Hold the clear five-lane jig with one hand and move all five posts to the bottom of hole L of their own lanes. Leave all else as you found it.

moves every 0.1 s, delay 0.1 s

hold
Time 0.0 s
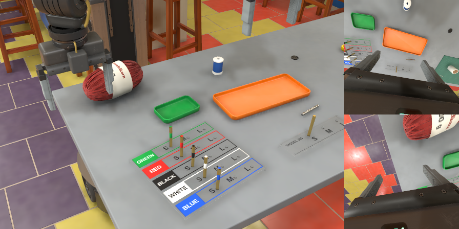C538 R453609403500600500588500547110e402512422 L551583431500600500588500547110e536553504

R501500500500498500500 L500500500499502499500
R500500500500500500500 L500500500500500500500
hold
hold
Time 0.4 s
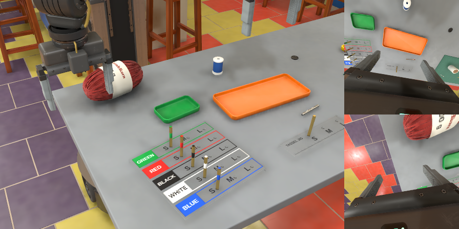C538 R453609403500600500588500547110e402512422 L551583431500600500588500547110e536553504

hold
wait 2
R502499500500497499500 L502498497498503498500
R504499499499492499493 L505497493496506496491
R506499498498485498500 L508495486493512493500
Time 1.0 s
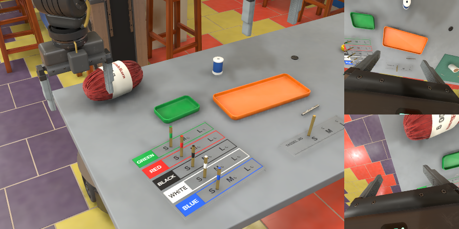C538 R453609402501600500587499550110e402513422 L551583430502600498589499545110e537553504

R510499497497478497485 L511492479490518489486
R513499496496470495500 L512489473487524485500
R517499495495463494490 L512488470485530480488
R518498494493459495500e503491498 L509487469485535477500
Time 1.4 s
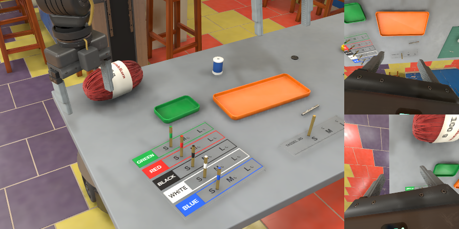C538 R458609401507600497563498578087e402512422 L556579421517597480597487518083e540552504

R520498493491456495490 L505486471485538474487
R521497493489456495500 L499486474487539472500
R520498494488456496490 L494488478489539471488
R520498494487456497500 L489488481490538470500
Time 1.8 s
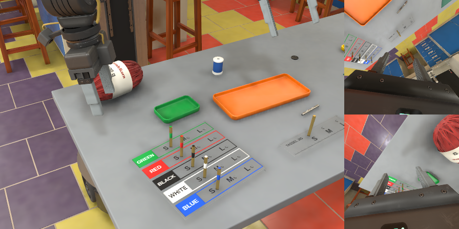C538 R466608398518598491504509600067e403509421 L557574409532579448582449472058e550554508

R520498493486456497490e504493499 L485489484492538468488
R520497493484456498500e504492499 L481491488493538467500
R520497493483457498490e505493499 L479493491495537467488
R520498494482458499500e507495499 L476494494496536467500
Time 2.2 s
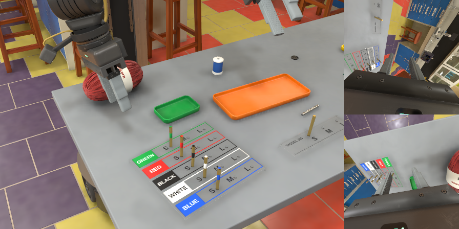C538 R475607395529595485444529578047e405506421 L550569402529557423526418449034e569545512

R519497493480459500490e508494499 L474494496496535467487
R520497493479458500500e504500500 L472495499497535465500
R520497494478458501490e501505501 L471496501497534465491
R519498494477460502500e501509501 L471497502498533466500
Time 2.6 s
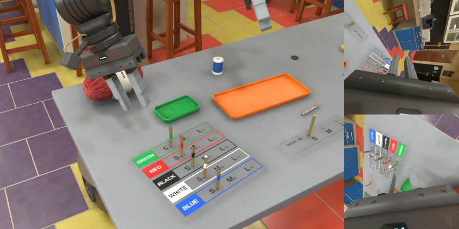C538 R483606392540589480412544521027e408504420 L539567401511543410458420457009e580531510

R519497493476461502496e502507501 L471498503498532466495
R519497493475462502500e502508501 L472499504498531466500
R520497494474463503500e504508501 L472500505498531468500
R519498495473465504500e503508502 L474502506499529469500
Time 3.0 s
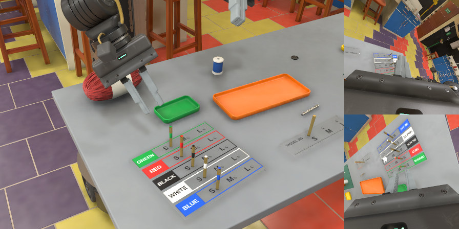C538 R492605389550583475418536456020e409507421 L527567402489540409412453490000e582518506

R517497494474467504500e503507502 L479502506500526471500
R515497495478473503500e502507502 L484501504500522476500
R511499497483479503500 L488502503500517482500
R507499497488486502500 L493501502501511488500
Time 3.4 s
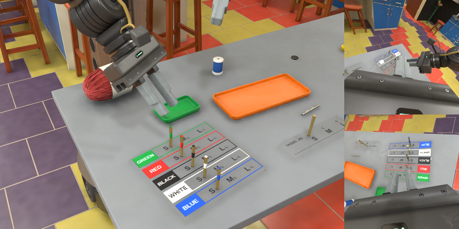C538 R499604387558576471445509417020e411511422 L518568404474547416404491525000e580507502

R505498498492492501500e501503500 L496500502501506492500
hold
R500500501499499500500
L500499500500500500500
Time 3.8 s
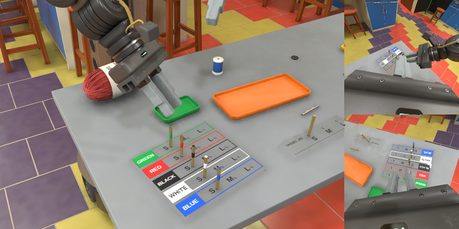C538 R500604386559574470455500411020e412512422 L517568405472550418405500532000e579503500

R500500500
hold
L500501500
L500503500
R500499501e497502499 L500505500e499504499
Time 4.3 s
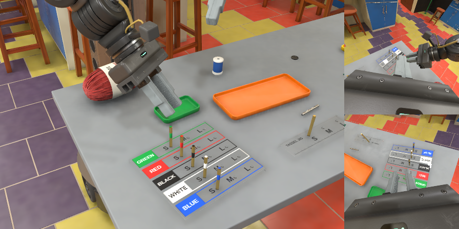C538 R500604386560574470455500411020e412512422 L517568405472550418405500532000e579503500

Re495503499 L500507500
R500499500e496503498 L500510500e500509500
Re497502498 L500511500e500511500
Re497503498 L500514501e500514500
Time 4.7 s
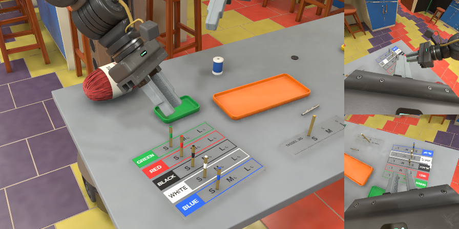C538 R500603386560574470455500411020e411513421 L517571405472550418405500532000e578505499

Re496503498 L500515500e500515501
Re496505499 L500517501e500518500
R500499500e496505499 L500518500e500518500
Re496505499 L500519500e500519500
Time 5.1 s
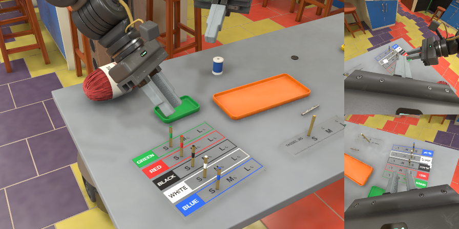C538 R500604387560574470455500411020e410515421 L517578405472550418405500532000e578512499

Re496505499 L500521500e500520500
Re496505499 L500521500e500521500
Re496506499 L500522501e500522500
Re496507499 L500522501e500522500
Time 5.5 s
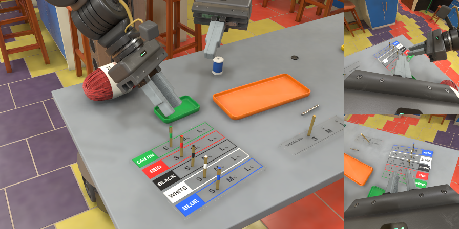C538 R500604387560574470455500411020e408517420 L517586405472550418405500532000e578521499

Re495507500 L500523500e500523500
Re496507500 L500522500e500522500
Re496507500 L500522500e500522500
Re496507500 L500521500e500521500
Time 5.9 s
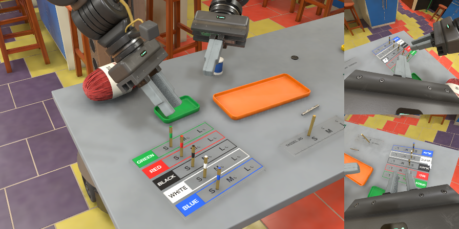C538 R500603386560574470455500411020e406520420 L517596405472550418405500532000e578530499

Re497507501 L500519500e500520500
Re497507501 L500519501e500520500
Re497507501 L500520501e500520500
R500500500e497507501 L500519500e500519500
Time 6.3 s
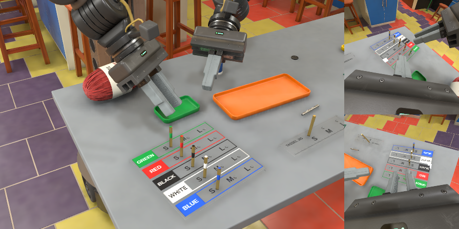C538 R500603387560574470455500411020e404523420 L517605405472550418405500532000e578539499

Re498507501 L500517500e500518500
Re498506501 L500515500e501516500
R500500500e498507502 L500514500e501515500
Re498506502 L500512500e501513500
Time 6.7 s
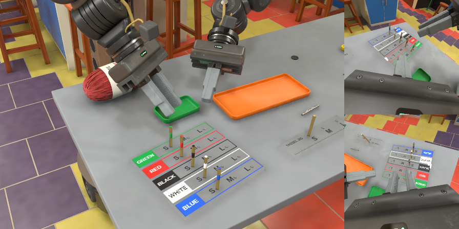C538 R500603386560574470455500411020e403526420 L517612405472550418405500532000e578547499

L500510500
Re499503500 L500507500e500507500
Re499503500 L500506501e500506500
L500505501
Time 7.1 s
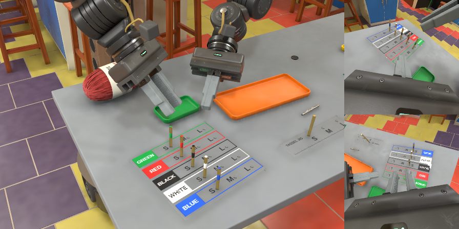C538 R500603386560574470455500411020e403528421 L517617405472550418405500532000e578551499

hold
hold
R500502500 L500501500
R500508500 L500506500
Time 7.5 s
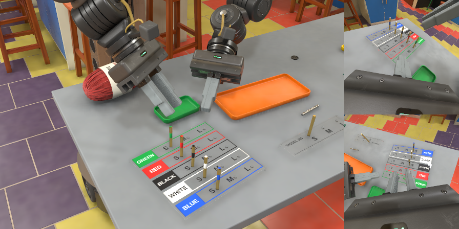C538 R500604386560574470455500411020e402528421 L517618405472550418405500532000e578552499

R500515500 L500513500
R501522500 L500516500
R501526500 L500515500
R500523500 L501510500
